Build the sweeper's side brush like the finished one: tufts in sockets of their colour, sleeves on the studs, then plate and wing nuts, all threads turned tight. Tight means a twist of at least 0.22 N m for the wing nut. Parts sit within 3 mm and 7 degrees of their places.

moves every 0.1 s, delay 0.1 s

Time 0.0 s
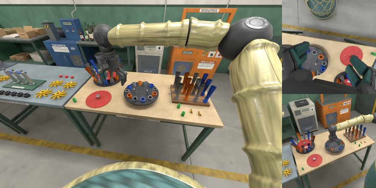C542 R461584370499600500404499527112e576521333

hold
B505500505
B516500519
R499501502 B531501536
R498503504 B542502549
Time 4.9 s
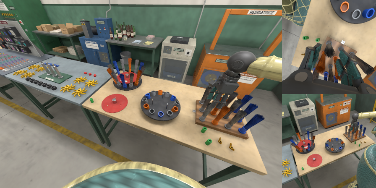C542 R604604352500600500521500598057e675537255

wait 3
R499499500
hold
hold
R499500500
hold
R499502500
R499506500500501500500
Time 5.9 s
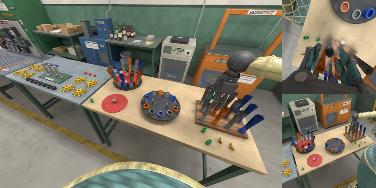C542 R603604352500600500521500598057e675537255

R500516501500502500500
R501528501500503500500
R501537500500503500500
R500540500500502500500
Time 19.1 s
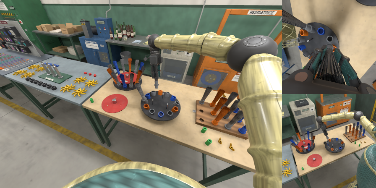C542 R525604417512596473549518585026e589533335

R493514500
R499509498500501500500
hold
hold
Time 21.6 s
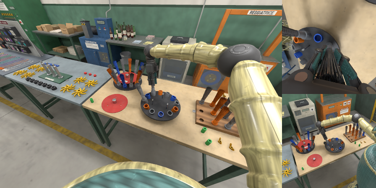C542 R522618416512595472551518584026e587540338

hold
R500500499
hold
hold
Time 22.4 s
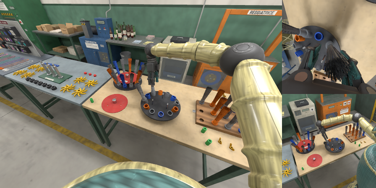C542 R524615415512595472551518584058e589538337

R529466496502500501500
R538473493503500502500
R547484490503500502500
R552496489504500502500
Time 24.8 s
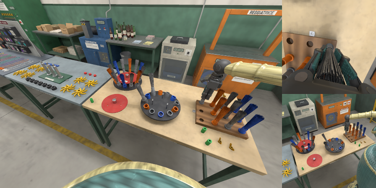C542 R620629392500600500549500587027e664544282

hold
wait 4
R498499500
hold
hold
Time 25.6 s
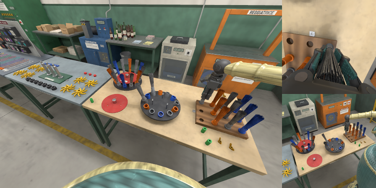C542 R620629392500600500549500587027e664544283

hold
R499489500
R499478500
R496469499
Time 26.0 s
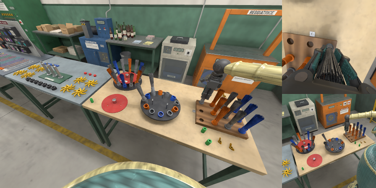C542 R619628391500600500549500587027e664543282

R491466496501500499500
R478469491502500499500
R465474485502500498500e498487495
R456480481502500498500e496487498
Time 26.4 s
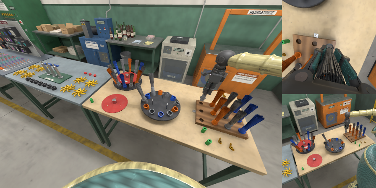C542 R615614390500600502549498587027e663537280

R451485479502500498500
R449489479503500498500
R448492479503500498500
R448493479503500498500
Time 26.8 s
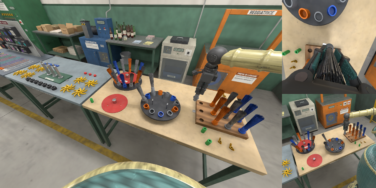C542 R595607381505600506549492587027e661530280

R448494479503500498500
R448494479503500498500
R447493479503500497500e480484516
R447493481504500497500e477483518
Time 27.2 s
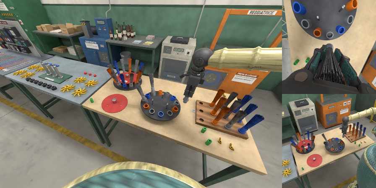C542 R572605371508599511549486586027e654522284

R448493482504500498500
R448494481503500498500
R447494481503500498500
R447493483503500498500
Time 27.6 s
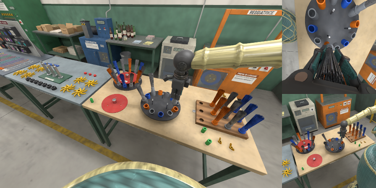C542 R549602362513598517548479585027e642513292

R447495483503500498500
R447499483503500498500
R449503485503500498500e456487524
R458510490502499499500
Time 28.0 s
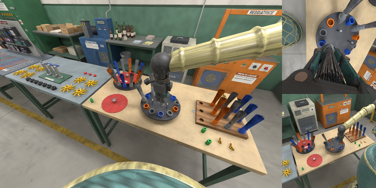C542 R526600354516596522547473584027e623503302

R470517495502499499500
R485519499
R495516501
R499509502
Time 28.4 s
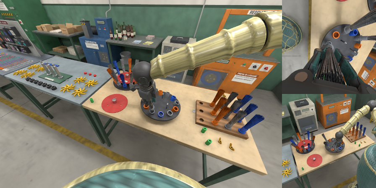C542 R513607351519595525546469583027e609503310

hold
hold
R500499499
hold
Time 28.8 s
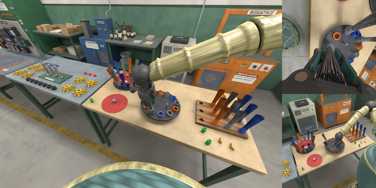C542 R512609352518595525546470583027e609504312

hold
R500500500
R501500500
hold
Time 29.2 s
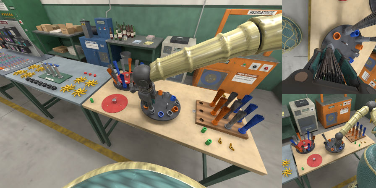C542 R513609352518595525546470583027e609504312

hold
hold
hold
R501503500
R502507501
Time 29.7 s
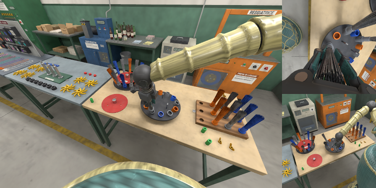C542 R513610352518595525546470583027e609504311

R503512502
R503514504
R502515504
R502514503
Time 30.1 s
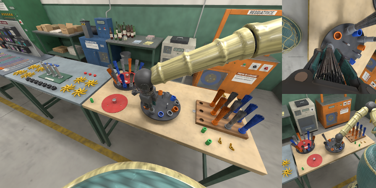C542 R514615353518595525546470583027e609506313

R502508502
hold
R500500500
hold
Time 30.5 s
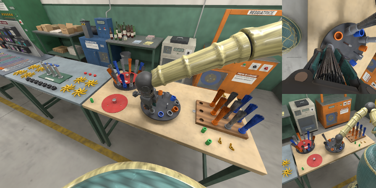C542 R515618354518595525546470583027e609508315

R499501500500500500530
hold
hold
hold
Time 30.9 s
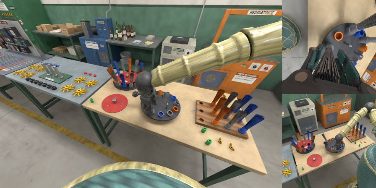C542 R515618354518595525546470583055e609508315

R501498499
R504493494
R508486489
R513478483
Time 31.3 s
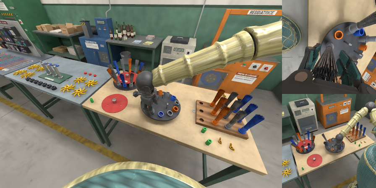C542 R516616352518595525546470583058e610507313

R518474479
R527478481498500501500e533495472
R538484487497501501500e543504469
R547492495497501502500
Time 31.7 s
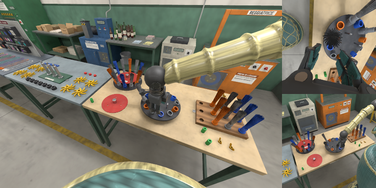C542 R526606344517596524546471584058e621503303

R552498499496500503500
R553502503495500503500
R554506505495500502500
R553507506496500502500
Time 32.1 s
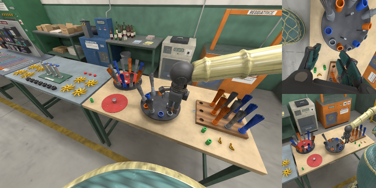C542 R549606345512598518548478585058e643509288

R553506506496500503497e538527467
R553506506495500503497e536528467
R553507506495500503500
R553506506495501503500
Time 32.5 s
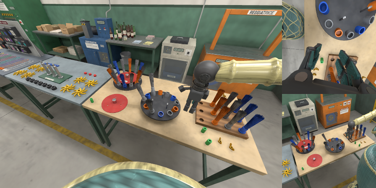C542 R572609348507599511548487587055e660521273

R553506505496501502500
R552507505496500502500
R552510504496500502500
R551515501496500502500e517524475
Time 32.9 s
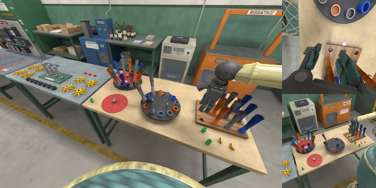C542 R596612350503600504549495587055e671530259

R547519497497500502500
R540525492498500501500
R531529488499500500500
R521526489
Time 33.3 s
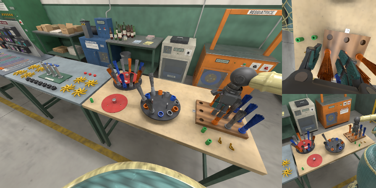C542 R616621348499600500549500587055e677540248

R514519491500500499460
R507510495500500499460
R502504499500500500460
R499500500500500500465
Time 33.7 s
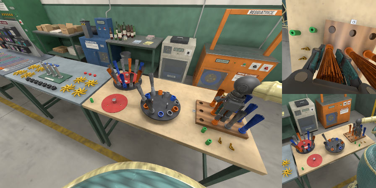C542 R621629345500600500549500587027e680546243

hold
R499500500
hold
hold
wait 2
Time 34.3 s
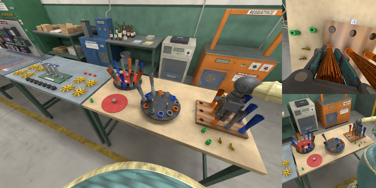C542 R621629345500600500549500587026e680546243

hold
R498500500
hold
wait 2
R499491500
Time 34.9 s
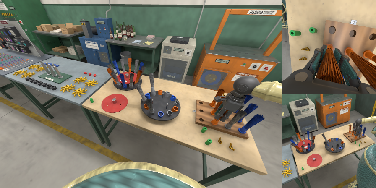C542 R621629345500600500549500587026e680546243

R499481500
R497472501
R493468502500500499500
R481470505500500498500
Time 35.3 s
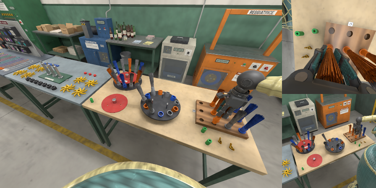C542 R620620345500600500549500587026e680543242

R468474508501500498500e491483520
R457480510501500497500
R451485511501500497500
R449490511501500497500
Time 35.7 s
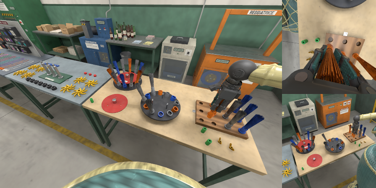C542 R605610349504600501549497587026e675536250

R448492511502500497500
R448493511502500497500
R449494511502500497500e472481540
R449495512502500497500e469482541
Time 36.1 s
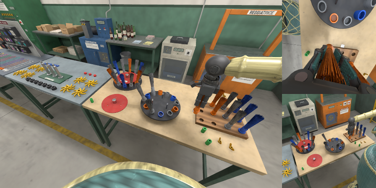C542 R583607353509600504549492587026e664524268

R449495511502500497500e465481540
R448495510502500496500e463481539
R447496510502500496500
R448497510502500497500
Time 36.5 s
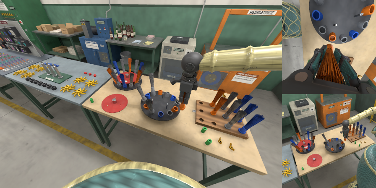C542 R560605358515599506549487586026e649515286

R448497509502499497500
R448497508502499497500
R447497508502500496500
R447498509502500496500
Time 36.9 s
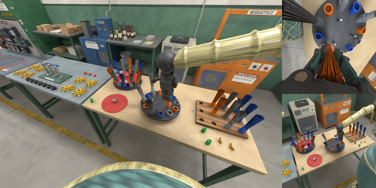C542 R537604361521597509547482586026e629508301

R447499508501500497500
R449501508501500498500e452498527
R450503508502500498500e452500525
R455506508502500498500e456502521
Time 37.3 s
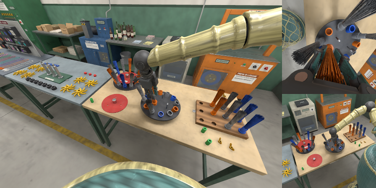C542 R514604365526596510547478586026e606505314

R463509507501500498500
R477512505501500499500
R490513504
R498508502
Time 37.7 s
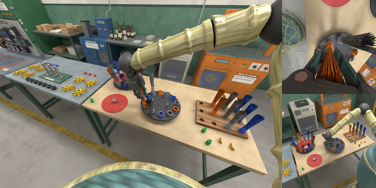C542 R500608367529595512546476585026e589506321

R501502500
hold
hold
hold
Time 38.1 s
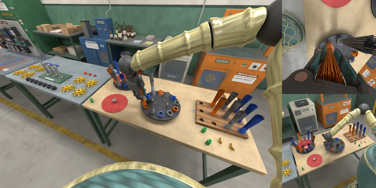C542 R500610367528595512546476585026e588507322

R500500500
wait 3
R503503500
R504506500
R505511501
R505514502
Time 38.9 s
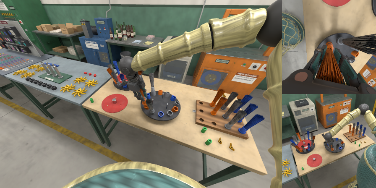C542 R501611367528595512546476585026e589508323

R504515502
R504515501
R502509501
hold
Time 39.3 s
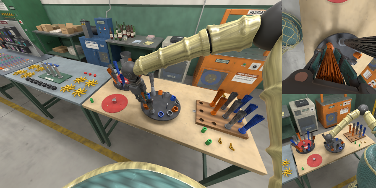C542 R503618368528595512546476585026e589511324

R500501500
hold
R501501500500499500531
hold
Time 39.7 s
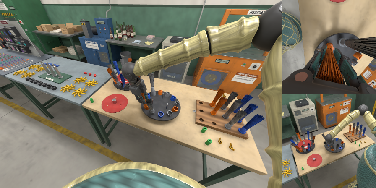C542 R503618368528595512546476585026e589511325

R500501500500500500500
hold
R499499500
hold
